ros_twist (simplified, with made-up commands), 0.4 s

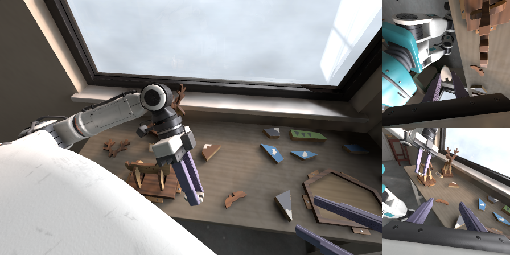R 374 -113 199, 22 82 -53, 97 -26 0, 83. L 275 129 178, -26 -60 -76, 84 25 -48, 33. Base. Head 35 46. Camera 136 46 589, 57 40 -72, 57 -82 0

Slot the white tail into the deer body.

right_twist: {linear: {x: 0.000, y: 0.000, z: 0.000}, angular: {x: 0.00, y: 0.00, z: 0.00}}
right_gripper: {position: 0.083}
left_twist: {linear: {x: -0.113, y: 0.077, z: 0.078}, angular: {x: 0.00, y: 0.90, z: 0.84}}
left_gripper: {position: 0.021}
cmd_vel: {linear: {x: 0.000, y: 0.000}, angular: {z: 0.000}}
head: {pan: 0.00, tilt: 0.00}
